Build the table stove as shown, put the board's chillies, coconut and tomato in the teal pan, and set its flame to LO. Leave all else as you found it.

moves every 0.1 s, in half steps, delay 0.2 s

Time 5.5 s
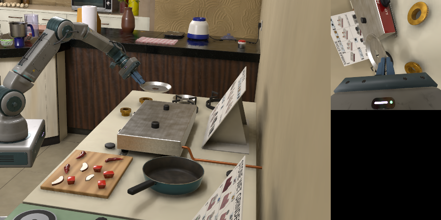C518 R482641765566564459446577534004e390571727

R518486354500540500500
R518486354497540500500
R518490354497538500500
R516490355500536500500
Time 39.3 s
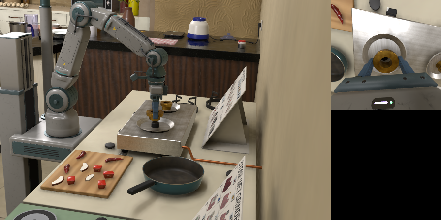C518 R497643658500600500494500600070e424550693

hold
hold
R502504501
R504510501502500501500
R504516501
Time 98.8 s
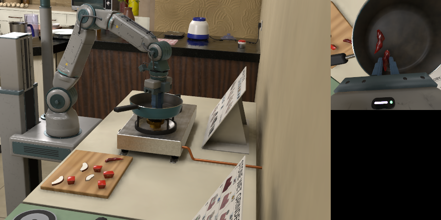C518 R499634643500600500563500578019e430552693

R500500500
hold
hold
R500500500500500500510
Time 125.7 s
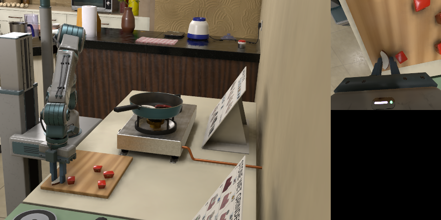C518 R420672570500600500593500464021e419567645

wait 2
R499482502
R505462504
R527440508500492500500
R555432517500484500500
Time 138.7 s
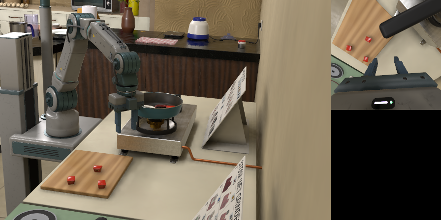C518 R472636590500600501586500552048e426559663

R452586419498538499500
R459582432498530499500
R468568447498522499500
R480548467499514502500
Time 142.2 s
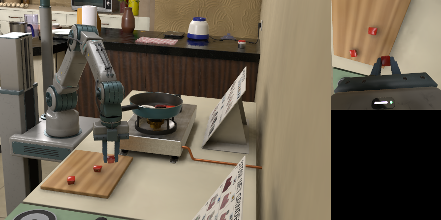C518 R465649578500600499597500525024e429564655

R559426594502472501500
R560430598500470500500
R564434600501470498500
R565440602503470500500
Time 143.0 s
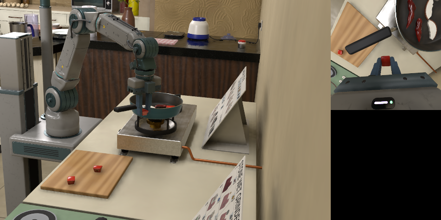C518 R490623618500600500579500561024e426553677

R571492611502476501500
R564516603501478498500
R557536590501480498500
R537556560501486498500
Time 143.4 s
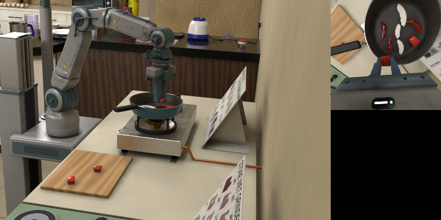C518 R503620638499600500569501573024e427553682

R521562532500492500500
R505554509
R500538503
R500520500
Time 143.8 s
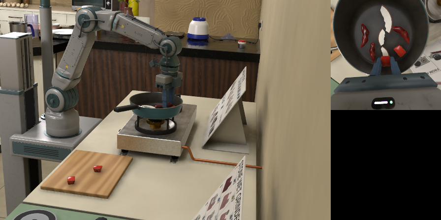C518 R509631649500600500562500578024e431554684

hold
hold
hold
R498500499500500500510
R498500499500500500509
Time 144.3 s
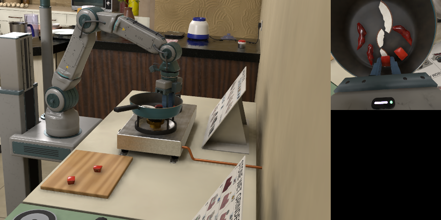C518 R509635649500600500562500578024e432554684

hold
hold
R500490500
R500474500
R493462502
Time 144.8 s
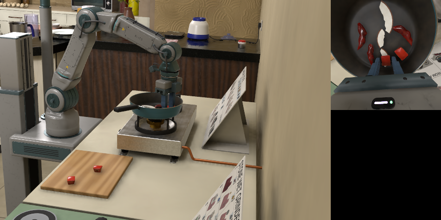C518 R509635649500600500562500578033e432554684

R484460505500498500500
R457458510498496499500
R423456514498492496500
R393458513497490495515
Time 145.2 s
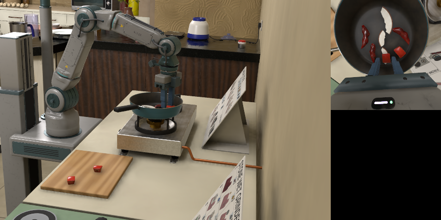C518 R507628649500600500561500579033e427552686

R378464504497488495500
R375476491495486496500
R373486477497486495500
R378502461497484495500
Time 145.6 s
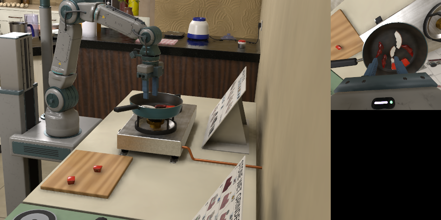C518 R489621651504600498556500583048e410547693

R386516444497484495500
R403532426497484495500
R418546413495484493500
R434558403495482493500
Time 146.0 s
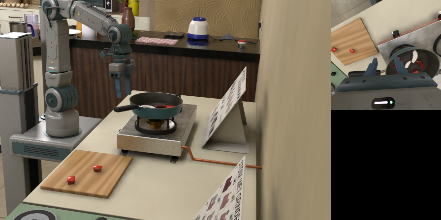C518 R462621642509599496546500589048e391546702

R449566399496482492500
R464572396498484493500
R478578394498486493500
R490582396497486495500
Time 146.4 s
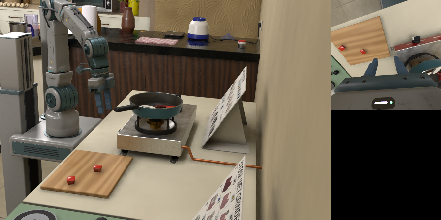C518 R450633623516599495534499594048e398546694

R496584398495486493500
R503584408497488495500e558532403
R508580422497490495500e546534409
R509566443498492496500
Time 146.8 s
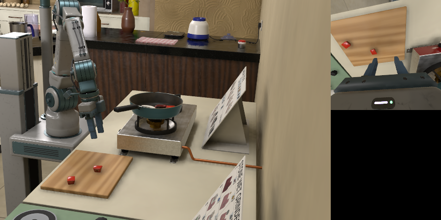C518 R447649602521598495525500597048e413550676

R507548468498496496500
R507528488500498497500
R504512495
hold
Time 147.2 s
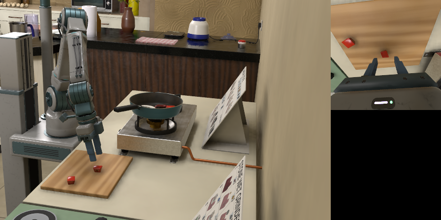C518 R448661593523597496521500598048e417555666

hold
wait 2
R500508500500494500491
R501516498500486500500
R502530497500478500496
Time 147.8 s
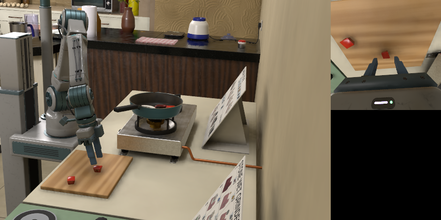C518 R449663592524597495520500598048e418555664

R504538498500472500500
R503534500500476500500
R501524498500484500500
R500512500
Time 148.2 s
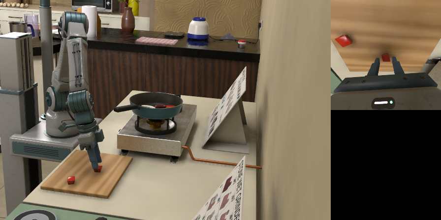C518 R449669592524597500504499600036e419558659

hold
hold
R500498500498500499491
hold
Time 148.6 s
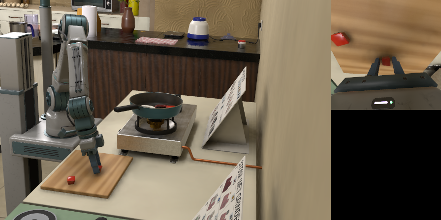C518 R449671592524597501500499600036e419559658

R500500500500500500491
hold
hold
hold
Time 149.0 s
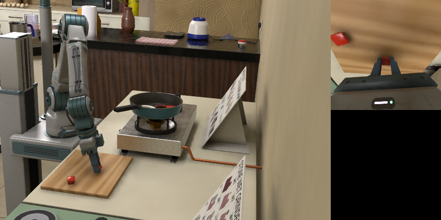C518 R449671592524597500499500600023e419559658

R500482500500500500491
R499458504
R498428522500502500500
R500408546500504500500
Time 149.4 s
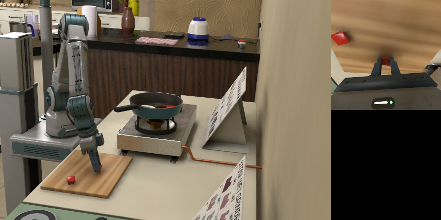C518 R449669591524597500500500600023e419558658

R503396568500506500500
R504394582500508500500
R510398591502508501500
R518404598502510501500
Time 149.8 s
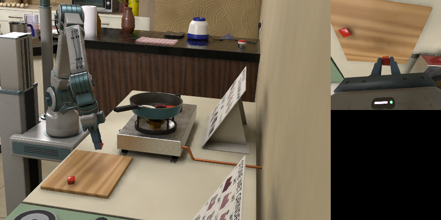C518 R450650602524597499503500600023e413551672

R528410601500510500500
R536418604500510500500
R543426607503510500500
R553436610503510500500
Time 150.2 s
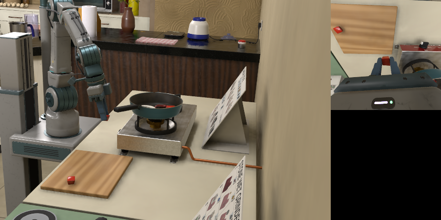C518 R454631621524597497510501600023e400546693

R565450612503510500500
R576464610500510500500
R586484605500510500500
R593502598501508498500
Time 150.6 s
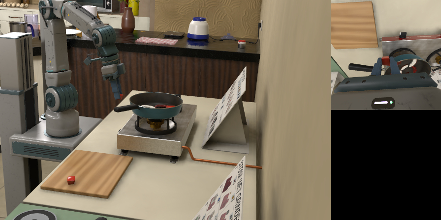C518 R467619646524597495518501598023e388546706

R596528585503508500500
R591546571501506498500
R569560549501506498500
R540562526
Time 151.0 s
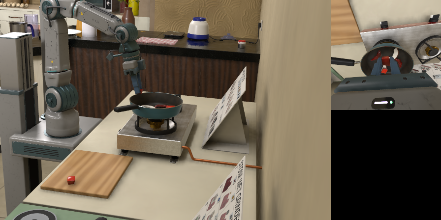C518 R483621662523597494523500597023e391546705

R517554508
R506540502
R500522500
hold
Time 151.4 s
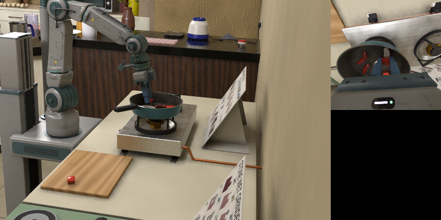C518 R491633667523597494525500597023e400546700

hold
hold
R501500498500500500510
hold
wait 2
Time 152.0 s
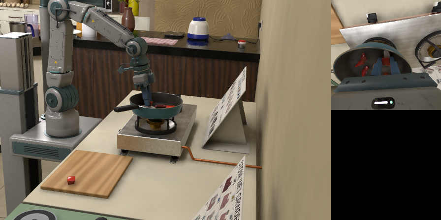C518 R491634667524597494525500597023e400546700

hold
hold
hold
hold
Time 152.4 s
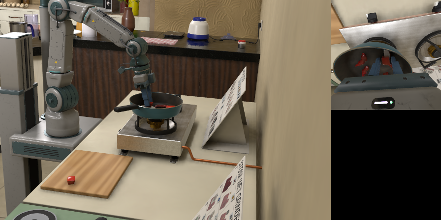C518 R491634667524597494525500597033e400546700

R500490500
R500472500
R491454495500502500500
R474444487500506503500
R449446468500514503500
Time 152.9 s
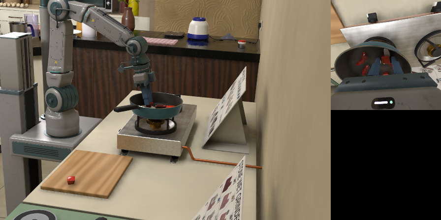C518 R491631667524597494525500597033e399546701

R422454444502522504500
R402470421503528505514
R399486408502530507500
R404504399504534508500
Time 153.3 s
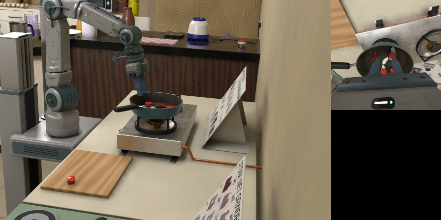C518 R479621659521597492536500593033e390546706

R410518394504536508500
R418528390504538508500
R426536387504540508500
R435544386504542508500
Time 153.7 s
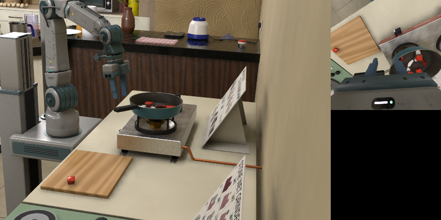C518 R462621641515598491554499584047e390546705

R441554383505540507500
R449558387505540507500
R455564386506540505500
R462568386506540505500
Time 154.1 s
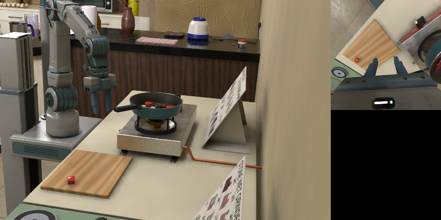C518 R448629619508599492575500566047e399546695

R463572388506538505500e551534393
R468574389505536504500
R470578393506532502500
R472576399504528501500
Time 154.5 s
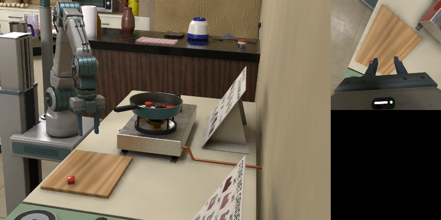C518 R440643596502600496590500543047e411550675

R472572409504524501500
R477556429502518501500
R484538452500512500500
R491520475
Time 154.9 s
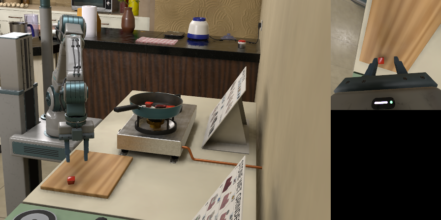C518 R433659574500600500598500521047e419563650

R495508491
R500502497500500500500
hold
hold
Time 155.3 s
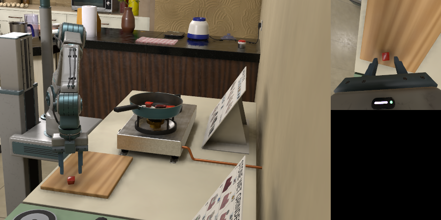C518 R431663569500600500598500518047e419566647

R500518500500502500491
R500536500
R500546500500504500496
R497538500
